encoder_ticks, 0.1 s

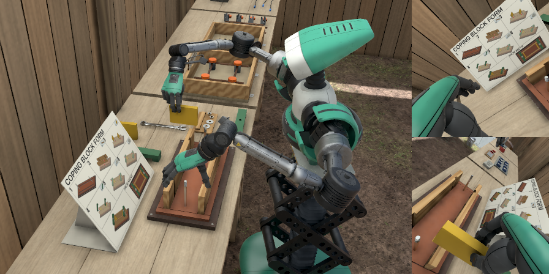R joints 108 51 -90 90 121 -70 -37, 522 -144 223, -4 1 -100, 27 96 -1, 13, tips 16 31 124, 23 59 125, 6 58 125, -10 43 56, -22 42 51. L joints 123 82 -93 103 94 -74 8, 496 373 281, 0 0 -100, -97 25 0, 96, tips 15 12 123, 21 -106 124, 4 -106 125, -13 -107 122, -28 -104 102. Torso joints 248. Base. Camera 526 1413 1148, -6 -82 -56, -100 6 3
3277,2632,1023,3068,3419,1250,1626,13,16,31,124,23,59,125,6,58,125,-10,43,56,-22,42,51,3442,2982,991,3225,3118,1201,2140,96,15,12,123,21,-106,124,4,-106,125,-13,-107,122,-28,-104,102,248,0,0,2048

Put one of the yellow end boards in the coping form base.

3288,2658,1021,3195,3408,1291,1729,0,17,48,119,22,51,123,6,51,122,-10,43,55,-21,41,51,3442,2982,991,3225,3117,1202,2140,96,15,12,123,21,-106,124,4,-106,125,-13,-107,122,-28,-104,102,248,0,0,2048
